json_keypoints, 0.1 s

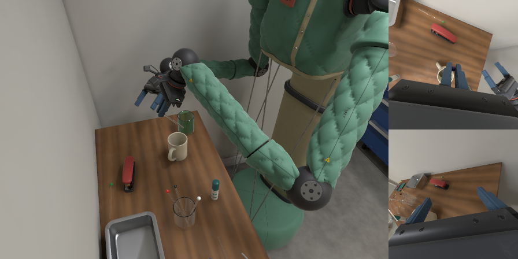R 583 -331 110, 82 37 -43, 22 -91 -35, 110. L 613 -119 232, 38 -21 -90, -25 -96 12, 9. Camera 936 561 852, -41 -60 -69, -83 56 1
{"right": {"points": [484.1, -375.1, 161.0, 568.5, -271.7, 132.5, 597.5, -389.7, 86.5]}, "left": {"points": [567.5, -94.2, 340.5, 609.2, -133.0, 233.9, 616.5, -104.8, 230.5]}}

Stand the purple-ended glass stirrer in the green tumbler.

{"right": {"points": [484.0, -375.2, 160.9, 568.4, -271.8, 132.4, 597.5, -389.9, 86.5]}, "left": {"points": [534.0, -149.4, 336.9, 574.1, -187.1, 229.7, 581.0, -168.0, 227.6]}}
